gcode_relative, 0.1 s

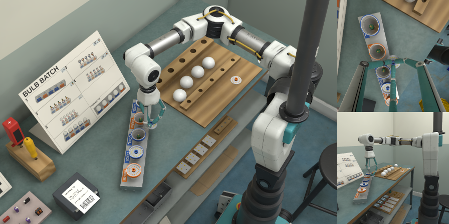R 483 95 104, -1 -1 -100, -98 18 1, 9, tips 0 -10 199, 10 6 200, -9 6 199. Base. Camera -160 900 1488, 35 -50 -79, -82 -57 0

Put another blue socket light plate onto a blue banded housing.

G91 G1 X4.1 Y13.7 Z0.9 A0.0 B0.1 C0.6 S0.0
M100 (thumb) 0.0 -1.5 0.2
M100 (index) -1.2 1.8 0.2
